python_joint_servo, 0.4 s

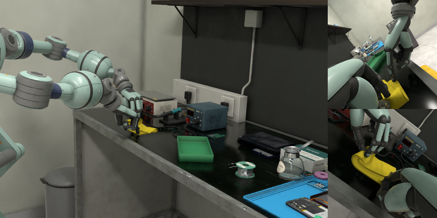R joints 76 -19 -94 60 -127 53 -138, 503 306 9, 1 2 -100, 68 74 2, 0, tips 33 78 94, 29 111 121, 5 40 64, -10 38 59. L joints 24 85 -43 92 145 -38 -78, 497 441 37, 23 -25 -94, -67 66 -34, 1, tips 15 -39 123, 24 -54 125, 7 -55 124, -10 -43 56. Torso joints 319. Camera 911 -1066 460, -18 95 -23, 98 20 4
right.servo_j([1.319, -0.332, -1.641, 1.042, -2.222, 0.916, -2.403])
right.gripper.move(0.000)
right.move_thumb(0.033, 0.078, 0.094)
right.move_index(0.029, 0.111, 0.121)
right.move_middle(0.005, 0.040, 0.064)
right.move_ring(-0.010, 0.038, 0.059)
left.servo_j([0.415, 1.488, -0.744, 1.614, 2.529, -0.658, -1.355])
left.gripper.move(0.001)
left.move_thumb(0.015, -0.039, 0.123)
left.move_index(0.024, -0.054, 0.125)
left.move_middle(0.007, -0.055, 0.124)
left.move_ring(-0.010, -0.043, 0.056)
torso.move(0.319)

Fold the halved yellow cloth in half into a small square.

right.servo_j([1.316, -0.340, -1.642, 1.026, -2.210, 0.923, -2.416])
right.move_index(0.029, 0.106, 0.122)
left.servo_j([0.383, 1.514, -0.741, 1.618, 2.589, -0.654, -1.409])
left.gripper.move(0.000)
left.move_thumb(0.017, -0.050, 0.119)
left.move_index(0.023, -0.048, 0.122)
left.move_middle(0.006, -0.051, 0.122)
